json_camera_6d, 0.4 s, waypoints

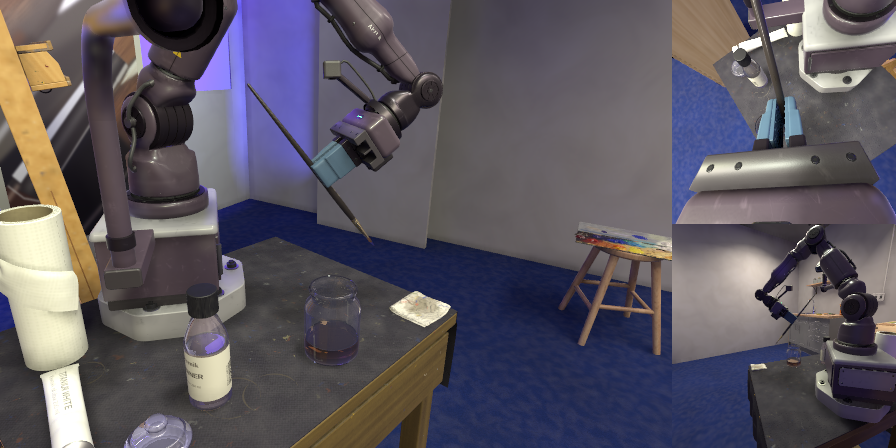R -18 -75 625, -76 64 -6, -35 -34 87, 7. Camera 408, 3 -94 -35
{"arm": {"position": [-0.018, -0.075, 0.625], "rotation": [-0.543, -0.688, -0.482, -0.349, -0.337, 0.874], "gripper": 0.007}}

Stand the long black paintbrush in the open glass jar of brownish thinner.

{"arm": {"position": [-0.040, -0.062, 0.538], "rotation": [-0.303, -0.785, -0.541, -0.579, -0.299, 0.758], "gripper": 0.000}}
